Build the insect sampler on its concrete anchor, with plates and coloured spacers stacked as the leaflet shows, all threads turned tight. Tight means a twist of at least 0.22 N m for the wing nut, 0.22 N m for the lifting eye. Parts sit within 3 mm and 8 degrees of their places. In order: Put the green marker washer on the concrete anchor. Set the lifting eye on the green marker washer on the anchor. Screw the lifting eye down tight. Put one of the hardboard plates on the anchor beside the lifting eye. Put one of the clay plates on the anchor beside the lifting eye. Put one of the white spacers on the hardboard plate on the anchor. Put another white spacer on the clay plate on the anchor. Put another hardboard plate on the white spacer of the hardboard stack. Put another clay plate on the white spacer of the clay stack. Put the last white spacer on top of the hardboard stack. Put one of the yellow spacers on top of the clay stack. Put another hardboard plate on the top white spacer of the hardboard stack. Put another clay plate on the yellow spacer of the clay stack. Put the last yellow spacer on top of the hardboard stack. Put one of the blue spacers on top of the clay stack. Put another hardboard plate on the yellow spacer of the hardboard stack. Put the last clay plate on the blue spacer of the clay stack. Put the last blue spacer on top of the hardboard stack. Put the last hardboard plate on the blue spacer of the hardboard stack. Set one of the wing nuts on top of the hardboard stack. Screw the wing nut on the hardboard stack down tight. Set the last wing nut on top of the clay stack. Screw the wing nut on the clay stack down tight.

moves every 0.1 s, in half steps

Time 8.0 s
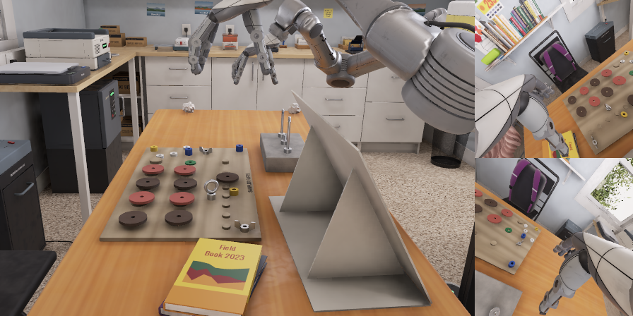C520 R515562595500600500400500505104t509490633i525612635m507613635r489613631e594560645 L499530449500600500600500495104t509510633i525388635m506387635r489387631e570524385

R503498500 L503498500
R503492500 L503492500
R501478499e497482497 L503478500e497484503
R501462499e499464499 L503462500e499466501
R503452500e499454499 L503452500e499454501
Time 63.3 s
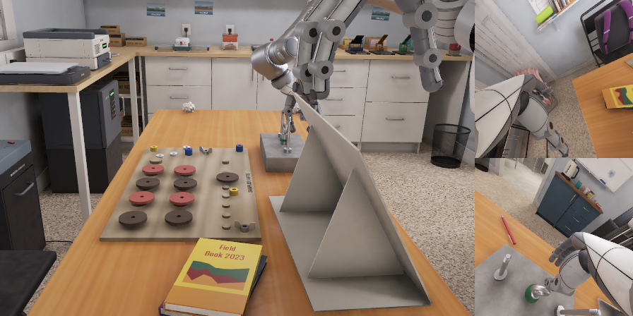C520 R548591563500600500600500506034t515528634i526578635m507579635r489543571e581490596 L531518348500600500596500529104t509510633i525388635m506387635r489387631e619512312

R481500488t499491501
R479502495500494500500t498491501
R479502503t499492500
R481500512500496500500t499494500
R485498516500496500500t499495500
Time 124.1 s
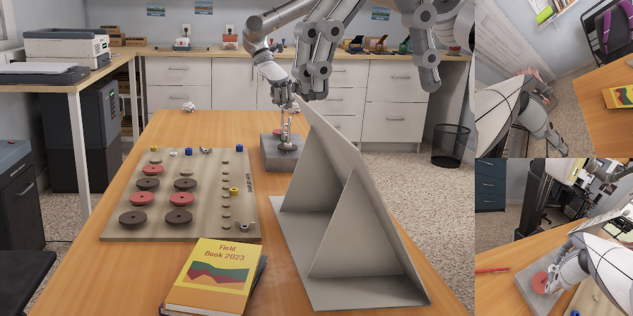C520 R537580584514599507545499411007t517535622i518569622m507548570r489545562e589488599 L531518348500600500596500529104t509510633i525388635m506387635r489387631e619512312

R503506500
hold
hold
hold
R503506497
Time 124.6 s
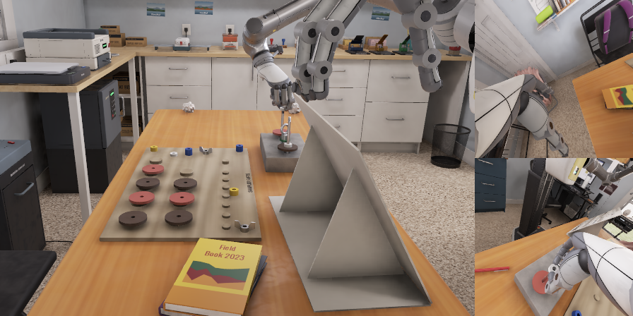C520 R537582584514599507545500411007t517535622i518569622m507548570r489545562e588489599 L531518348500600500596500529104t509510633i525388635m506387635r489387631e619512312

R503514497
R501524499
R501530499
R501544499
R503552500e482526495
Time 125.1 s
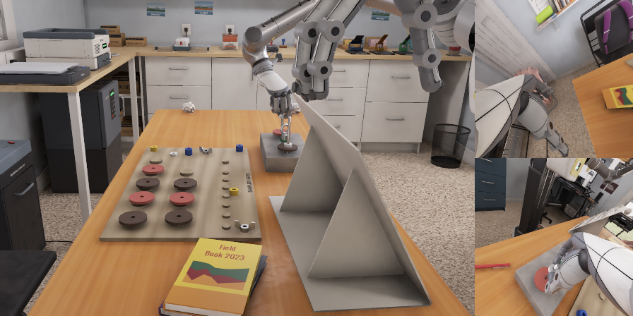C520 R537589584515599507545499411007t517535622i518568622m507548570r489545562e586493599 L531518348500600500596500529104t509510633i525388635m506387635r489387631e619512312

R503550497e479528495
R501538499e485522495
R503526497
R503512500t500503500i501498500r500501499
R503504500t500501500i500499500r500501500
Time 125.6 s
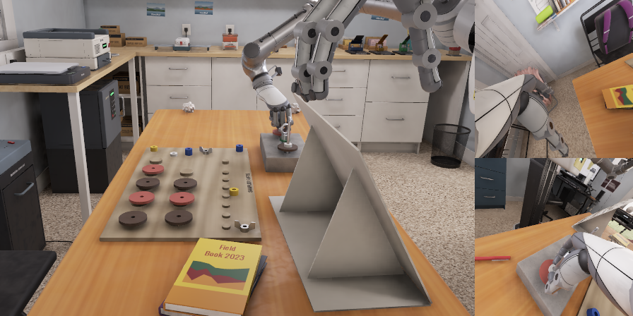C520 R537599584515599507545499411007t517535622i518568623m507548570r489545562e583498598 L531518348500600500596500529104t509510633i525388635m506387635r489387631e619513312

Rt500499500i500501500r500499500
Rr500499501
Rt500499500i500501500
R501498499t500498500i500501500
Rt499497500i499503500
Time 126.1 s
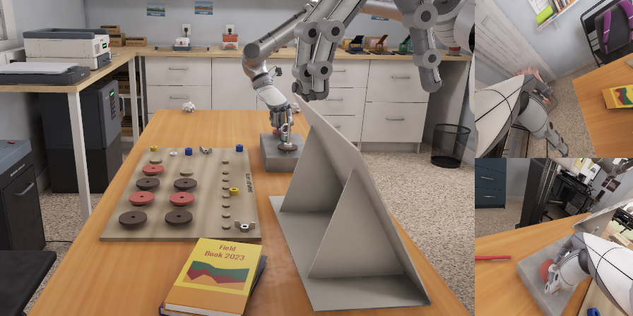C520 R537599584514599507545500411009t517534622i518570623m507548570r489545563e583498598 L531518348500600500596500529104t509510633i525388635m506387635r489387631e619513312

Rt499497500
Rt500497500
hold
R501496499i500501500
R501482499
R501464499t500499500m500500502r500500501
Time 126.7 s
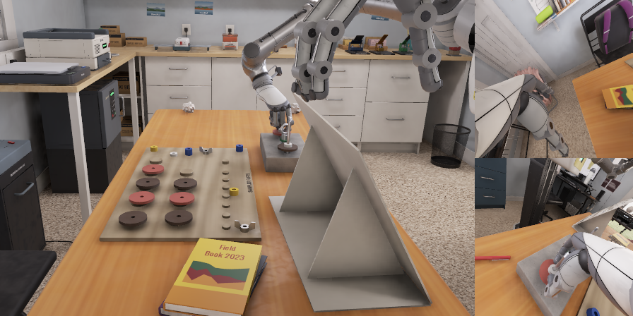C520 R537598584514599507545500411014t516530621i518573623m507548570r489545563e583497598 L531518348500600500596500529104t509510633i525388635m506387635r489387631e619513312

R504438499i500499501m500499506r500499505
R504418499t500499501m500500507r500499506
R503410500i500500501m500500506r500499506
R501416499m500500504
R501436499m500500503r500500502
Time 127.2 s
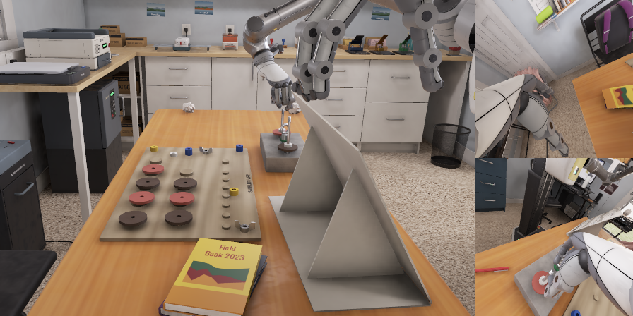C520 R537579584514599507545500411015t516529622i518573624m507547578r489544570e589487599 L531518348500600500596500529104t509510633i525388635m506387635r489387631e619513312

R501460499
R501480499m500500501r500500501
hold
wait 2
Rt500499501i500502502m500500501
Rt498493506i499510508m499501510
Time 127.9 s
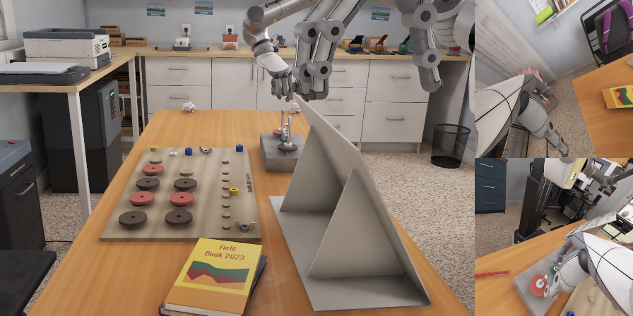C520 R537574584514599507545500411015t516529623i518573624m507547580r489544571e591485599 L531518348500600500596500529104t509510633i525388635m506387635r489387631e619513312

Rt496479512i502524512m498512535
Rt494468510i507533509m499543551
Rt495471504i508526503m500557542
Rt497482499i506510499m502550519
Rt499491498i502504498m502529502
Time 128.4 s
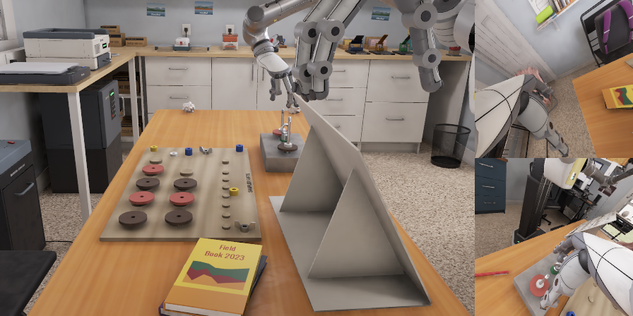C520 R537574584514599507545500411095t509494634i525609636m506601636r489544571e591485599 L531518348500600500596500529104t509510633i525388635m506387635r489387631e619513312

Ri501503499m501512499
hold
hold
R499480496
R493466487500504503500t501504501i500496501m500498500
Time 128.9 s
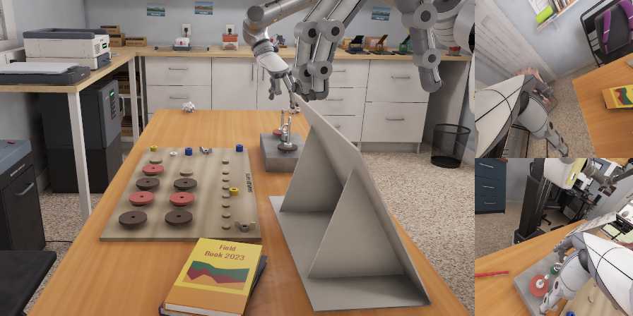C520 R536573583514599507545500411104t509490633i526613635m507613635r489544571e591485599 L531518348500600500596500529104t509510633i525388635m506387635r489387631e619513312

R476466465500512503500t501508501i500492501m500494500
R456474443500520503500t502511501i500490501m500491500
R439482425498524504500t502511500i500490500m500490500
R434490420498528504500t502510500i500490500m500490500
R434496417497528506500t501509500i500490500m500489500
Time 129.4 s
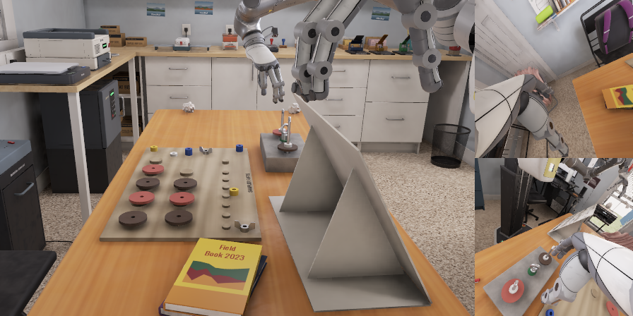C520 R524567569513599504529500404078t511504634i526598636m507601635r489544571e587487598 L531518348500600500596500529104t509510633i525388635m506387635r489387631e619513312

R435500415497528506500t501504500i500497500m500495500
R435506415498528507500t501503500i500497500m500495500e458522484
R434514417498528507500t500502500i500500499m500499500e455522481
R434522417498528507500t500506500i500497500m500497500r500500497
R435530418500528506500t500501500i500499500r500500501
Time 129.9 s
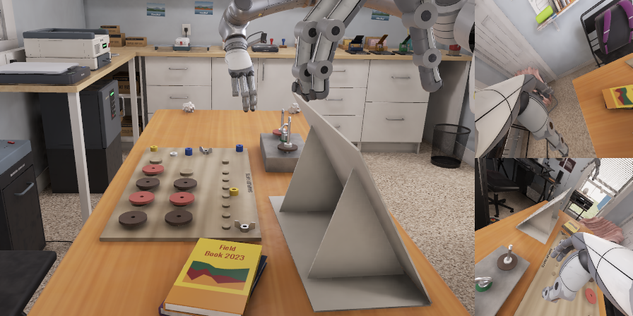C520 R506570547510600500504500400065t512511634i526592635m507593635r489544571e576493594 L531518348500600500596500529104t509510633i525388635m506387635r489387631e619512312

R437534420501528507500t500499500r500500501
R438536421500528508500
R438538421500528508500
R438540421501526507500
R438538421501526507500e448532458
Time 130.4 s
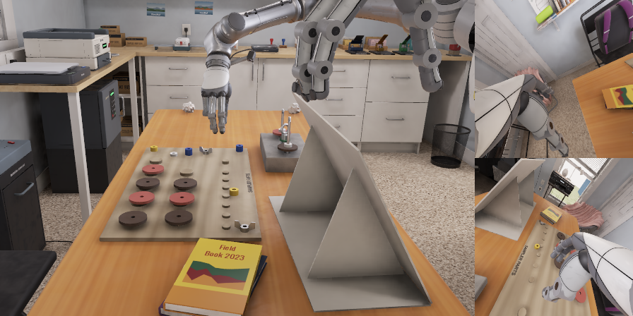C520 R489580526506600499480501402065t512510634i526591636m507592635r489544572e564503586 L531518348500600500596500529104t509510633i525388635m506387635r489387631e619512312

R438538421501526507500e447530454
R438538418501526507500e445530450
R440538420502526509500e448528447
R446542430502524509500e454528447
R456542443501520507500
